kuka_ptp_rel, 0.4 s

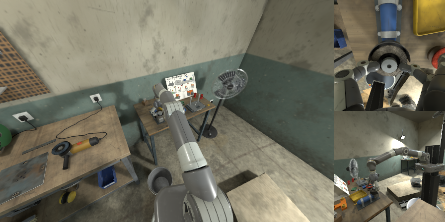R joints -8 69 -2 40 -23 84 56, 814 95 117, 0 0 -100, 28 -96 0, 46, tips 0 -36 157, 30 124 157, 0 34 160, -30 122 159. Torso joints 820. Base. Head -8 43. Camera 22 144 876, 73 -11 -68, -15 -99 0

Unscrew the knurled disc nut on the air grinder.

PTP_REL {A1 -1.85, A2 0.35, A3 -5.10, A4 -0.44, A5 4.46, A6 0.58, A7 27.51}
GRIP(32.8)
SET_thumb({thumb_x 0.0, thumb_y 7.0, thumb_z -0.1})
SET_middle({middle_x 0.0, middle_y -6.3, middle_z 0.0})
SET_ring({ring_x 0.0, ring_y -1.3, ring_z 1.2})
